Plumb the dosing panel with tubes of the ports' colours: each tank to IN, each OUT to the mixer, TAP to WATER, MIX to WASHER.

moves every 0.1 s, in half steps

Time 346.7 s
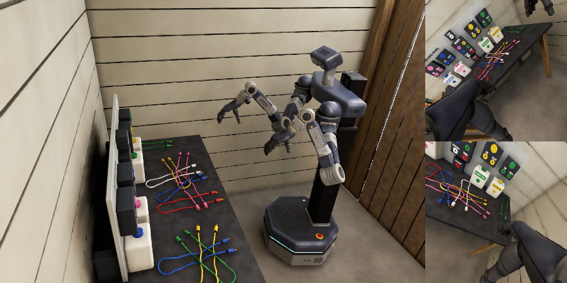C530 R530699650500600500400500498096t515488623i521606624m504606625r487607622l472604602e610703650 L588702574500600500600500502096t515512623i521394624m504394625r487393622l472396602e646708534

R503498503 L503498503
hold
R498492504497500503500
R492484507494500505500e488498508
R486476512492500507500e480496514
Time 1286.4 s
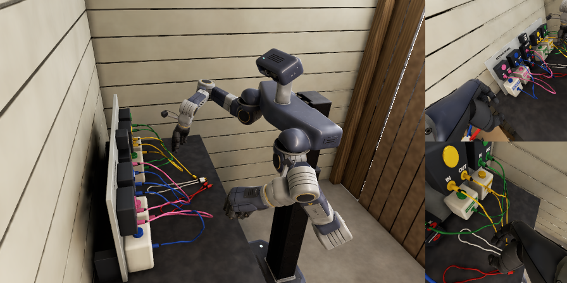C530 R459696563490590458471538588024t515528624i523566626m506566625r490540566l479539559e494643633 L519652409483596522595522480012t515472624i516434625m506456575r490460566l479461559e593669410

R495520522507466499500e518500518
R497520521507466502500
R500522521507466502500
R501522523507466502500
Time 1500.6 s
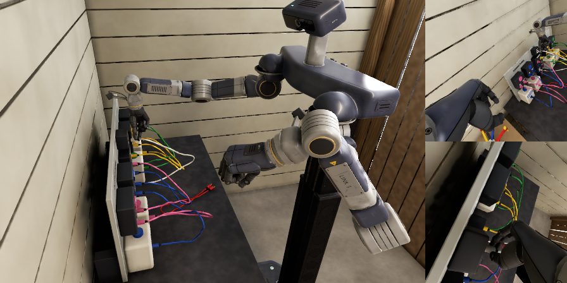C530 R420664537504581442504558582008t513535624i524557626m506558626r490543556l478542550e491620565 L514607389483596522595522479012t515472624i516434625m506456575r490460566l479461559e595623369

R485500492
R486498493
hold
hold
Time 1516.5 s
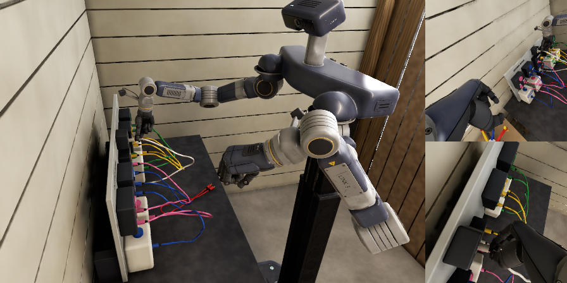C530 R421665537484579441492559581001t514536624i522553626m505550627r490543556l478542551e500631577 L513607389483596522595522479012t515472624i516434625m506456575r490460566l479461559e595623369

Rt504524491
Ri498487495m498486492
hold
hold
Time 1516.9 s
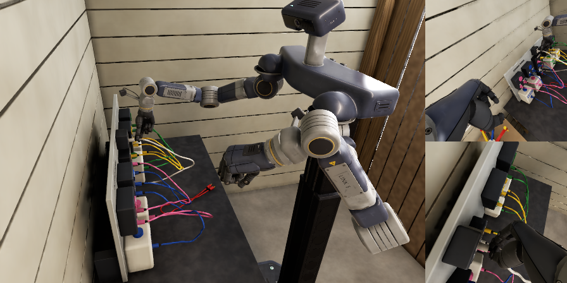C530 R422665537484579441492559580001t515535625i524552626m509550627r490543556l478542551e500632577 L513607389483596522595522479012t515472624i516434625m506456575r490460566l479461559e595623369

Rt502523491i497488495m496486492
Rt501517494i497494497m497492495r500499502l500499501
Rt500504498i500504499m498504497r500499504l501499503
Rt500496499i500512500m499512498r500498508l501497506
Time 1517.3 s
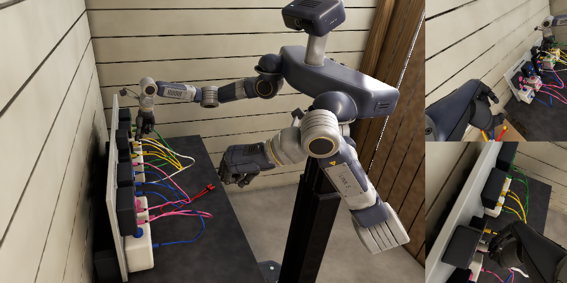C530 R422665537484579441492559580002t515535625i524553626m508551627r490542556l478541551e501632577 L514607389483596522595522479012t515472624i516434625m506456575r490460566l479461559e595623369

Rt500493500i501511500m499513499r500499505l501498507
Rt500492501i499509500m499511500
Rt500496501i499503500m499504500r500500502
Rt500499500l500500501
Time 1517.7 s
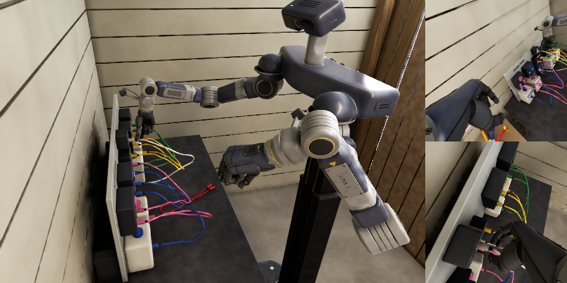C530 R422665537484579441492559580021t515529625i524565625m506566625r490541563l479539559e500632577 L513607389483596522595522479012t515472624i516434625m506456575r490460566l479461559e595623369

Rr500500502l500500501
Rm500499500r500500502
R503498503
R505492506
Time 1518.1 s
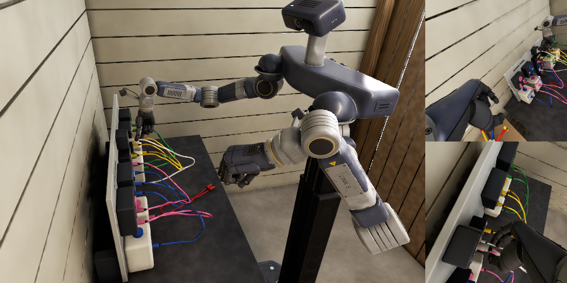C530 R422665537484579441492559580020t515529624i524564626m506564625r490541565l479539560e501632577 L514607389483596522595522479012t515472624i516434625m506456575r490460566l479461559e595623369

R510486512
R512484514
R510486512
R508490509
